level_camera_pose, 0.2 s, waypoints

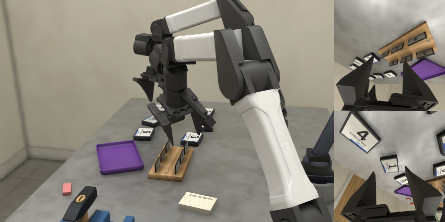R -33 440 1303, -20 96 -19, 82 5 -57, 75. L 38 426 964, 3 93 38, -90 18 -39, 75. Camera 512, -1 34 94, 100 3 0
R492610576480596481582505443075 L509607491503593538410518461075

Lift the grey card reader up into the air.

R490610576481596481584506446075 L512607493503593538408518464075
